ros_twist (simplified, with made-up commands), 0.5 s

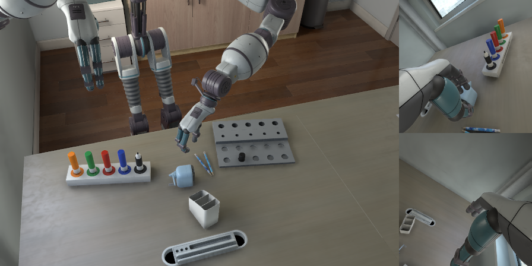R 731 -338 1368, 0 0 -100, 99 -17 0, 119, tips 21 -14 152, 30 130 154, 6 130 155. L 659 -44 894, 3 -6 -100, -48 87 -7, 39, tips 21 -28 153, 34 -88 154, 9 -88 155. Camera 1579 -429 1932, -64 30 -70, 41 91 1

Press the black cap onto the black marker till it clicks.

right_twist: {linear: {x: 0.000, y: 0.000, z: 0.000}, angular: {x: 0.00, y: 0.00, z: 0.00}}
right_gripper: {position: 0.119}
right_thumb: {thumb_x: 0.000, thumb_y: 0.000, thumb_z: 0.000}
right_index: {index_x: 0.000, index_y: 0.000, index_z: 0.000}
right_middle: {middle_x: 0.000, middle_y: 0.000, middle_z: 0.000}
left_twist: {linear: {x: 0.054, y: 0.215, z: -0.059}, angular: {x: 0.00, y: 0.00, z: 0.00}}
left_gripper: {position: 0.039}
left_thumb: {thumb_x: 0.000, thumb_y: 0.000, thumb_z: 0.000}
left_index: {index_x: 0.000, index_y: 0.000, index_z: 0.000}
left_middle: {middle_x: 0.000, middle_y: 0.000, middle_z: 0.000}
